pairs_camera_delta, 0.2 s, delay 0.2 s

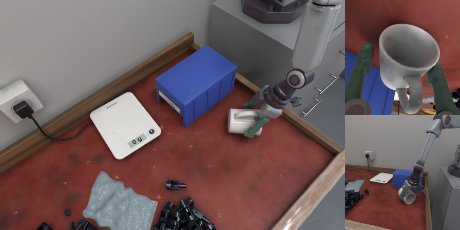R 240 13 772, -30 48 83, -14 83 -53, 90. Camera 716, -6 -55 -83

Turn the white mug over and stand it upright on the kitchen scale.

position x=+2 y=+2 z=-1 rotation rx=+1.9 ry=-13.0 rz=+8.4
